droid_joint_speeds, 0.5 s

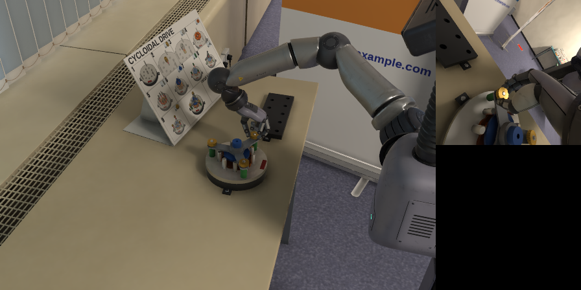R joints 121 43 36 76 126 104 6, 448 -310 94, 0 0 -100, -98 -17 -1, 18, tips 12 24 104, 20 55 105, 5 53 105, -8 35 48. Torso joints 753. Base. Camera 233 772 903, 23 -76 -61, -96 -29 0

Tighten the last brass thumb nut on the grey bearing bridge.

[0.11, 0.36, -0.09, -0.04, 0.66, -0.42, 1.43, 0.96, 0.000, -0.008, 0.005, 0.000, 0.002, 0.000, 0.001, 0.005, 0.002, 0.000, 0.000, 0.000, 0.000, 0.000, 0.000, 0.000]
